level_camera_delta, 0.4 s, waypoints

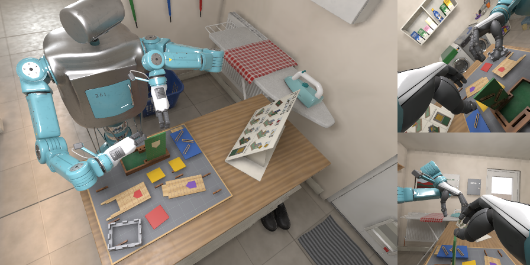R -147 686 478, 26 53 81, 81 -58 12, 24, tips 15 27 124, 21 67 125, 5 66 125. L -69 682 564, 3 100 -9, -40 10 91, 53, tips 15 -13 124, 21 -81 125, 4 -80 125. Base. Camera 1814, 10 79 60, 99 -12 0

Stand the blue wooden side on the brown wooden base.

R508508549505483489499t500500500i500500500m500500500 L542423563496542495543t500525499i500475499m500474501 B500500500
